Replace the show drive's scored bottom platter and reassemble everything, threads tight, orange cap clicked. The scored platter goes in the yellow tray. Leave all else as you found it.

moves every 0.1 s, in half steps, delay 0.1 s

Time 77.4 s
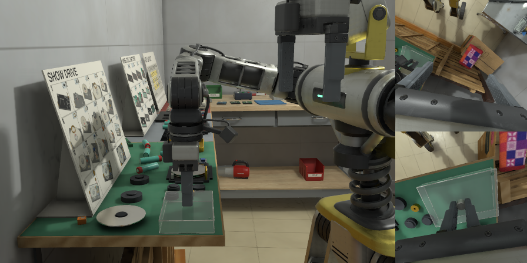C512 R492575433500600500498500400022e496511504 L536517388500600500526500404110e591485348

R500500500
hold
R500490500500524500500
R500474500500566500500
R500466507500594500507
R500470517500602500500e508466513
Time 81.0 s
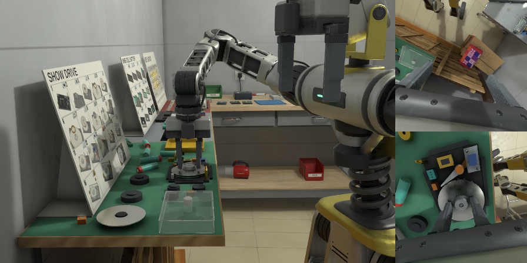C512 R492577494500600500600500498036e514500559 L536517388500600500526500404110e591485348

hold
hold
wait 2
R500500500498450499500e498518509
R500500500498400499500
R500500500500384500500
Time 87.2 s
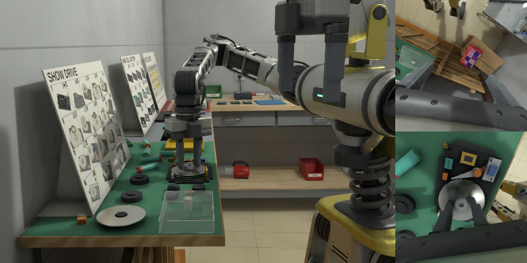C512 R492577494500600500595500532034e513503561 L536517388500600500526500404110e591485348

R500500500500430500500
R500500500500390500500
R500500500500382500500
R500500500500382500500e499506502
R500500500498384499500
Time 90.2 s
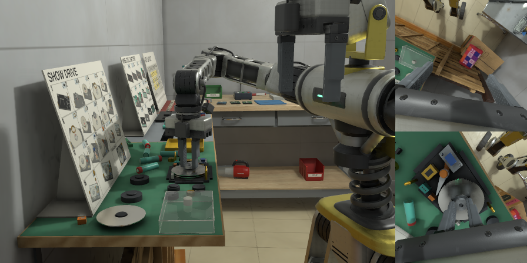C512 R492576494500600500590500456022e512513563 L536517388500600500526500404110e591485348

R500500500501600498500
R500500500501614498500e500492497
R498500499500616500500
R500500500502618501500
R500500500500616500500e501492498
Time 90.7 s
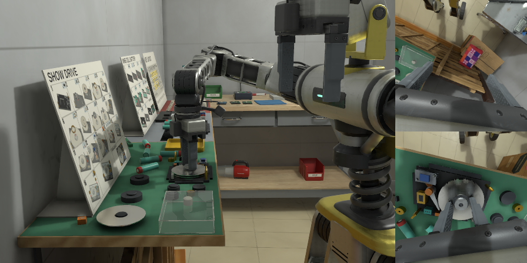C512 R492576494500600500530500405034e512512563 L536517388500600500526500404110e591485348

R500500500500616500500
R500500500500616500500
R500500500500616500500e501492496
R500500500500618500500
R500500500502618501500
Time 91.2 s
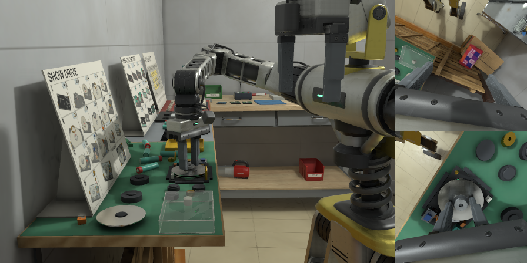C512 R492576494500600500428500431034e512510562 L536517388500600500526500404110e591485348

R500500500500616500500e503488500
R500500500500616500500
R500500500500616500500
R500500500500616500500
R500500500500616500500e501490496
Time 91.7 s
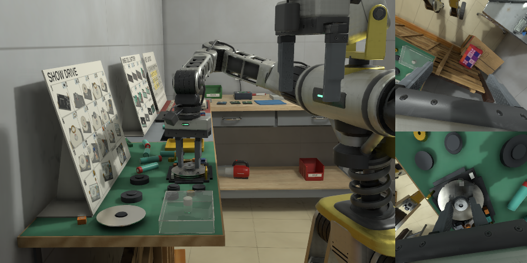C512 R492576494500600500406500535034e512508562 L536517388500600500526500404110e591485348

R500500500500616500500
R500500500502616501500
R500500500501618498500e501490496
R500500500500618500500
R500498500502616501500
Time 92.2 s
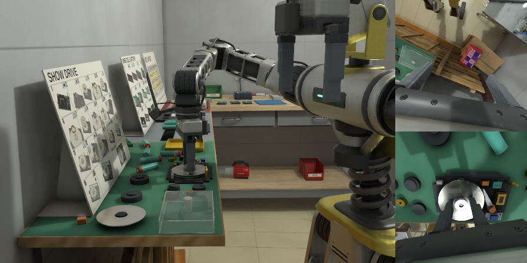C512 R492576494500600500490500600034e513506561 L536517388500600500526500404110e591485348

R500500500500616500500e501490496
R500500500500616500500
R500500500500616500500
R500500500500616500500e502488497
R500500500500600500480
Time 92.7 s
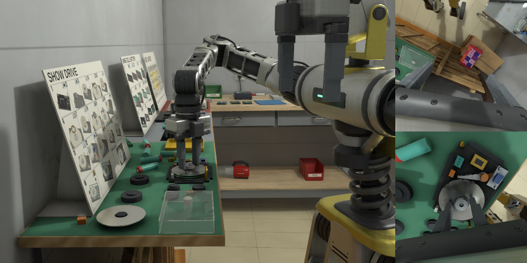C512 R492576494500600500585500553034e513504561 L536517388500600500526500404110e591485348

R500500500500518500500
R500500500500430500500
R500500500500390500500e499508502
R500500500500384500500
R499500502500384500500
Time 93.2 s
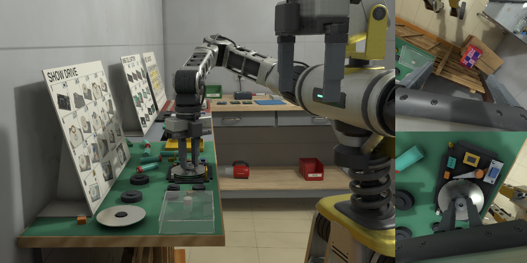C512 R492576494500600500581500558022e513504561 L536517388500600500526500404110e591485348

R499500502500384500500e499508502
R498500499500382500500
R498500499500382500500
R498500499500384500500e497506500
R500500500500384500500
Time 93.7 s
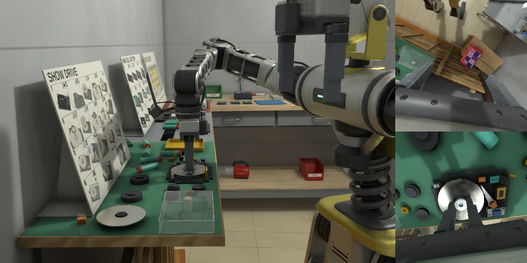C512 R492576494500600500483500599022e513507562 L536517388500600500526500404110e591485348

R500500500500384500500
R498500499498384499500e500506503
R498500499498382499500
R500500500499382502500
R500500500499384502500e500506503
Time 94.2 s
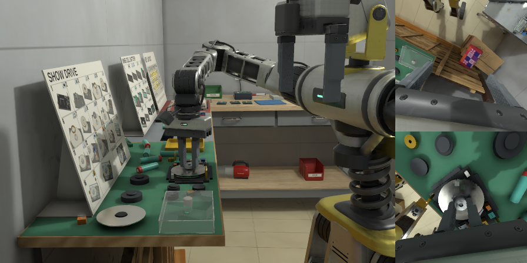C512 R492576494500600500404500528022e512508562 L536517388500600500526500404110e591485348

R498500499498384499500
R498500499500384500500
R500500500500384500500e500502500
R500500500500382500500
R500500500500382500500
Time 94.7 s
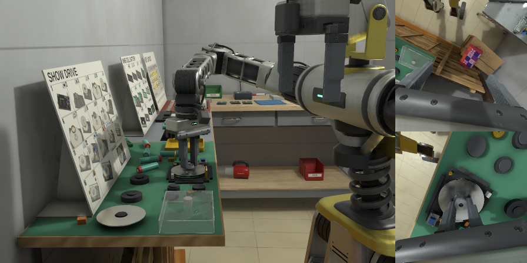C512 R492576494500600500432500427022e512510563 L536517388500600500526500404110e591485348

R500500500500384500500
R500500500500384500500e500502500
R500500500500384500500
R500500500500384500500
R500500500498382499500e500504503
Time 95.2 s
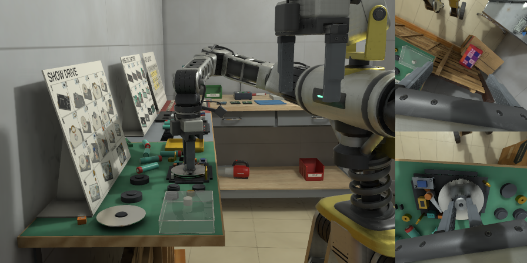C512 R492576494500600500536500407022e512512563 L536517388500600500526500404110e591485348

R500500500500390500500
R500500500500434500500
R500500500500478500500
R500500500500496500490
hold
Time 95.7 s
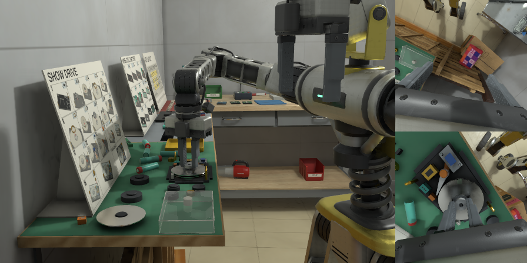C512 R492576494500600500590500456022e512513563 L536517388500600500526500404110e591485348

hold
hold
R500500500500548500512
R500500500500598500500e502494501
R500500500500614500500
R500500500500614500500
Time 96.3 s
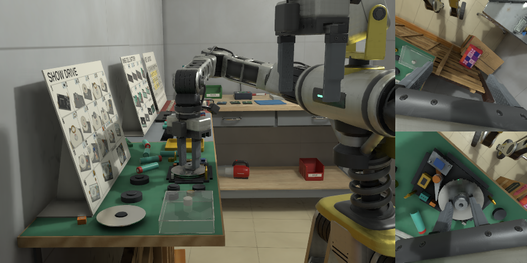C512 R492576494500600500568500427034e512513563 L536517388500600500526500404110e591485348

R500502500500614500500e501492498
R500500500500614500500
R500498500500614500500
R500500500500616500500e501492498
R500502500500616500500
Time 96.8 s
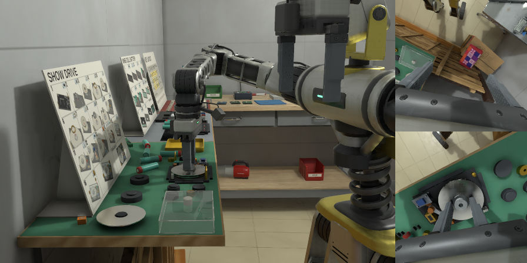C512 R492576494500600500467500406034e512511563 L536517388500600500526500404110e591485348

R500500500500614500500
R500500500500614500500e501492498
R500500500500614500500
R500498500500614500500
R500500500500614500500e501490496
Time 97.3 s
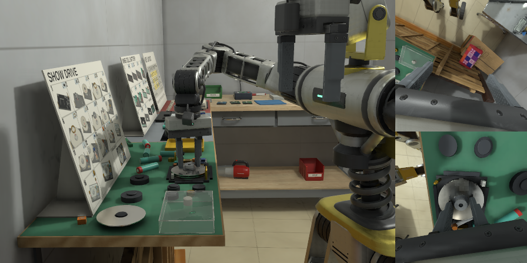C512 R492576494500600500401500486034e512509562 L536517388500600500526500404110e591485348

R500500500500614500500
R500500500500598500480
R500500500500518500500
R500500500500432500500e498500496
R500500500500392500500
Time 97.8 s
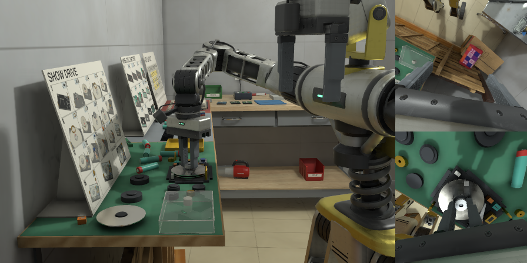C512 R492576494500600500423500564023e513508562 L536517388500600500526500404110e591485348

R500500500500384500500
R500500500500386500500
R500500500500386500500e498504499
R499500502500386500500
R499500502500386500500
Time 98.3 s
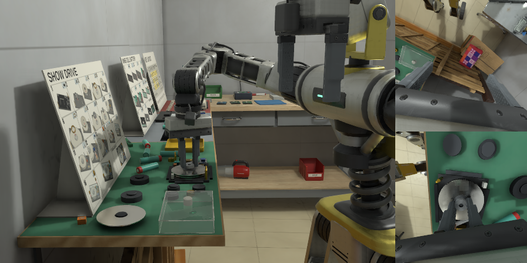C512 R492576494500600500409500459022e512510562 L536517388500600500526500404110e591485348

R497500500498384499500e500504503
R498500499498384499500
R498500499499386502500
R500500500499386502500e500504500
R500500500500386500500
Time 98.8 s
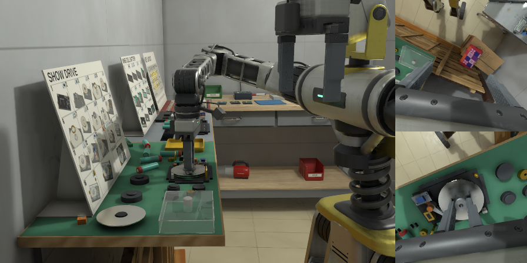C512 R492576494500600500484500401022e512512563 L536517388500600500526500404110e591485348

R500500500500386500500
R500500500500386500500e500502500
R500500500500392500500
R500496500500434500500
R500492500500478500500
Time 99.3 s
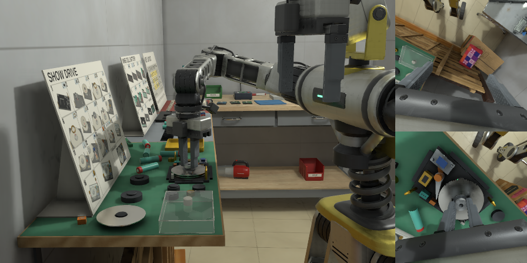C512 R492576494500600500585500448022e512513563 L536517388500600500526500404110e591485348

hold
hold
hold
R500484500500514500500
R501468496500526500500
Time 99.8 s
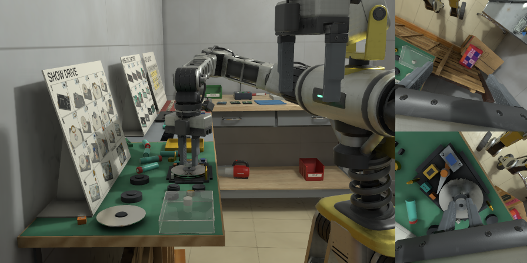C512 R492575494500600500590500456022e512513563 L536517388500600500526500404110e591485348

R504472485501530498500
R506484472501532498500
R509492454500536500500
R514498438499540502500e471478449
R516500428500546500500e468474436
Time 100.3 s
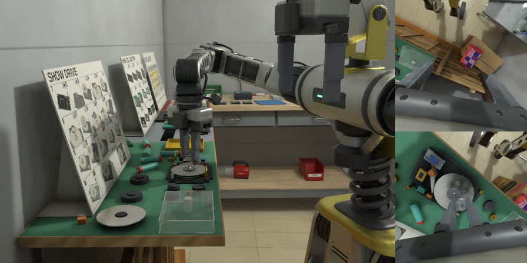C512 R493569490500600501576500435022e509509558 L536517388500600500526500404110e591485348

R516502425500550500500e468480432
R513514435498550499500e475488439
R509528454497550500500
R507538478499542502500
R503544492500532500500
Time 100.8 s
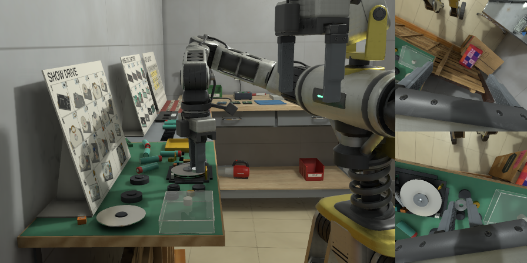C512 R497572470500600500535500406022e502504541 L536517388500600500526500404110e591485348

R501536498500518500500
R500522500
R500508500
R500502500
hold
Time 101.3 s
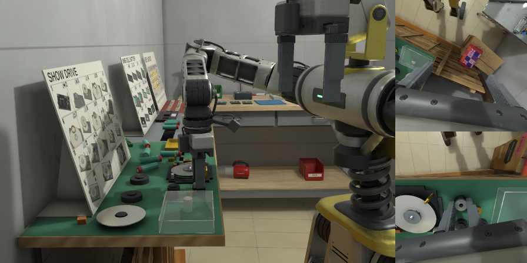C512 R498580469500600500520500402022e500507539 L536517388500600500526500404110e591485348

hold
R500500500500500500512
hold
hold
hold
R500486500
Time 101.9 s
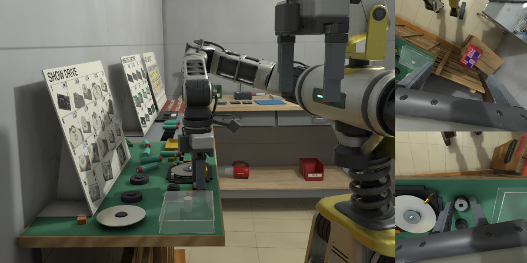C512 R498580469500600500520500402034e500507539 L536517388500600500526500404110e591485348

R499462502
R499448504500506500500
R498452509500518500500
R495466521500544500540e516478522
R491484536500576500540e521482533
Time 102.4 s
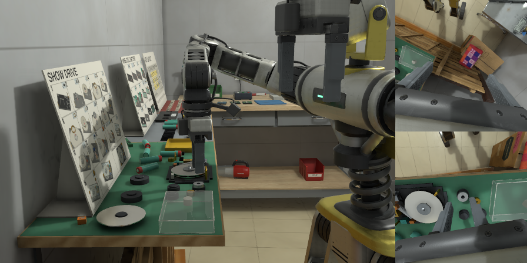C512 R497570471500600500510500400034e502504541 L536517388500600500526500404110e591485348

R490496547500596500540e522492541
R489500552500604500536e524498545
R489500552500606500500e527498545
R490500550500606500500e527498540
R490500550500606500500e527500537
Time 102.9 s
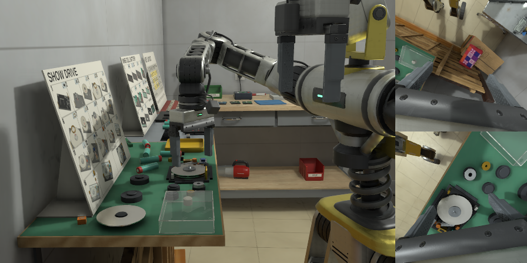C512 R495568483500600500433500426106e508501553 L536517388500600500526500404110e591485348

R489502549501602498500e525504536
R490512540501582498500e519508529
R495528524502550501500
R499528512502524501500
R500514503
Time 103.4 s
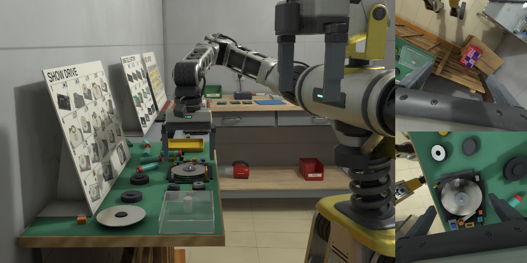C512 R492572494500600500400500500106e514503561 L536517388500600500526500404110e591485348

R500502500500502500500
R500500500
hold
R498510499
R498528499
R500534500
